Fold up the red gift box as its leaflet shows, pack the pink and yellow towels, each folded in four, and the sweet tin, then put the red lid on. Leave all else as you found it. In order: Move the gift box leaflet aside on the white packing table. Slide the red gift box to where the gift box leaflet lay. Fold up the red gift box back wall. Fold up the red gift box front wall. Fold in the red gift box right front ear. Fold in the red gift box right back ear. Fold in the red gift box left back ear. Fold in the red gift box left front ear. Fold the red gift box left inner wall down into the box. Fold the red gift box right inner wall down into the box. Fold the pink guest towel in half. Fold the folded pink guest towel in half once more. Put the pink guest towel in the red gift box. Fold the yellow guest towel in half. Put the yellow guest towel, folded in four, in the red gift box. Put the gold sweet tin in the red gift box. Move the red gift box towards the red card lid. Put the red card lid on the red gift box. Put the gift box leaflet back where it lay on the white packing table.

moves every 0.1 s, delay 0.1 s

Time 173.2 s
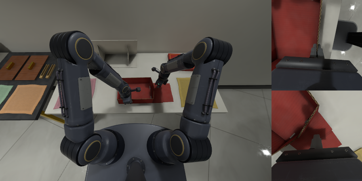C560 R545687368494600502554502584000e564564324 L490684332521598503503502400002e452554316 E500560

R499496515501482501540
R498498513501483501540
R497499511501484501540
R497499511501484501540
R496498512501484501540
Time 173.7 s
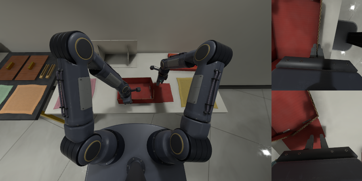C560 R544686375491600500526502597029e568568326 L490684332521598503503502400002e452554316 E500560

R497499512501484501540
R497499511501484501540
R497498510501485501540
R498499507501490501531
R497499502
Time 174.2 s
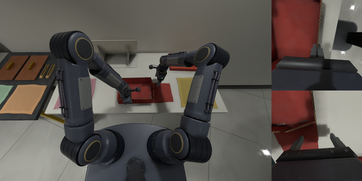C560 R543685381490599499499501600101e571573328 L490684332521598503503502400002e452554316 E500560

R484499499
R470499498500500500497
R464499498
R467499499
R469499498
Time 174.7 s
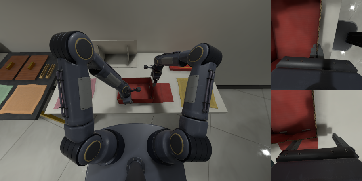C560 R532685381489599499497501600107e566574329 L490684332521598503503502400002e452554316 E500560

R471499498500500500497
R476499499
R481499499501500500497
R486499499
R489500497500500500497
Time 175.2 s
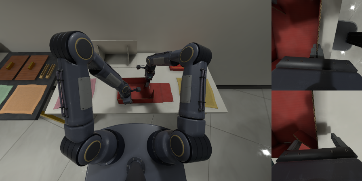C560 R520685381490599500497500600101e557574331 L490684332521598503503502400002e452554316 E500560

R493500497
R497499497500500500497
R499499498
R500499499500500500497
hold
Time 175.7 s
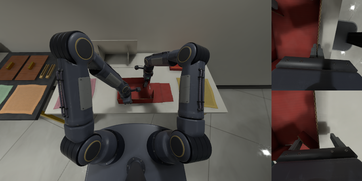C560 R517685380490599499497500600092e555574331 L490684332521598503503502400002e452554316 E500560

R500499500500500500497
hold
R500499499500500500497
hold
R500500499500500500497
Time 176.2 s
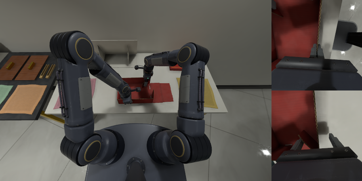C560 R517685380490599499497501600086e555574331 L490684332521598503503502400002e452554316 E500560

hold
R500499499501500500497
R500499499
R500499499500501500497
hold
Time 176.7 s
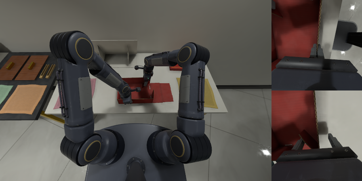C560 R517685380490599499497500600077e555574331 L490684332521598503503502400002e452554316 E500560

R500499499500500500497
hold
R500499499500500500497
hold
R500499500500500500497
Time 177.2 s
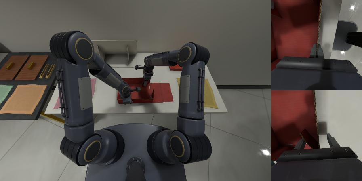C560 R517685380490599499497501600071e555574331 L490684332521598503503502400002e452554316 E500560

hold
R500500499500500500497
hold
R500499499501500500497
hold
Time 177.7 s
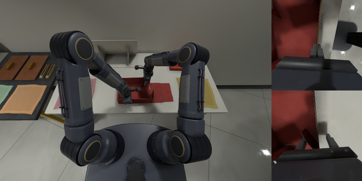C560 R517685380490599499497501600062e555574331 L490684332521598503503502400002e452554316 E500560

R499499499500500500497
hold
R500499499500500500497
R500499499
R500499499500500500497
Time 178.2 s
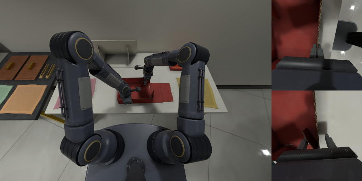C560 R517685380490599499497500600057e555574331 L490684332521598503503502400002e452554316 E500560

hold
R500499500500500501497
hold
R500499499501500500497
hold
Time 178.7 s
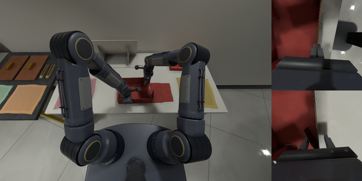C560 R517685380489599499497501600048e555574331 L490684332521598503503502400002e452554316 E500560

R499500499500500500497
hold
R500500499500500500497
R500499499
R500499499500500500497
